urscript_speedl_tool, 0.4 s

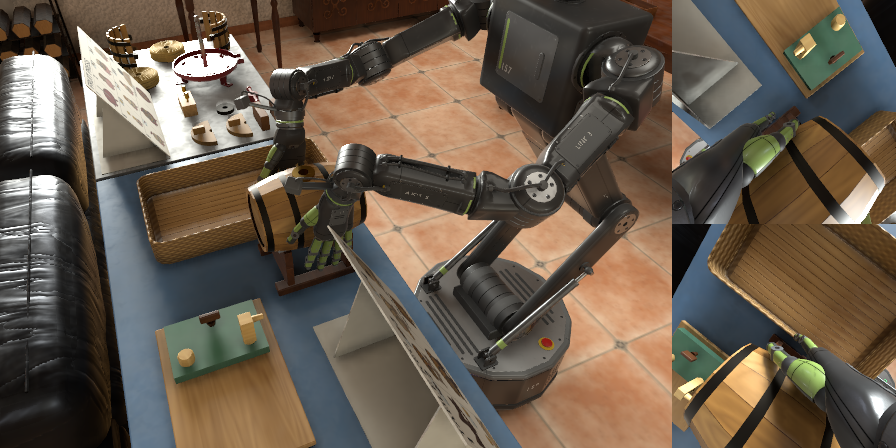R -112 696 881, 22 51 -83, -33 84 42, 53, tips 69 83 90, 34 146 93, 6 157 97, -23 148 93, -50 124 82. L -68 690 796, -42 48 77, -6 -86 50, 48, tips 66 -86 91, 34 -144 96, 6 -154 102, -23 -148 93, -49 -124 81. Base. Camera 1628, -1 67 74, 100 2 0

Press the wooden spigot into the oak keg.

speedl(in_tool([0.017, -0.063, -0.065, 0.00, 0.00, 0.00]), a=5) # right
rq_move(125) # right
set_thumb([-0.003, 0.011, -0.007]) # right
set_index([0.000, 0.000, 0.000]) # right
set_middle([0.000, 0.000, 0.000]) # right
set_ring([0.000, 0.000, 0.000]) # right
set_little([0.000, 0.000, 0.000]) # right
speedl(in_tool([0.015, 0.064, -0.061, 0.00, 0.00, 0.00]), a=5) # left
rq_move(132) # left
set_thumb([0.005, -0.005, -0.010]) # left
set_index([0.000, 0.000, 0.000]) # left
set_middle([0.000, 0.000, 0.000]) # left
set_ring([0.000, 0.000, 0.000]) # left
set_little([0.000, 0.000, 0.000]) # left
set_base([0.000, 0.000, 0.000])
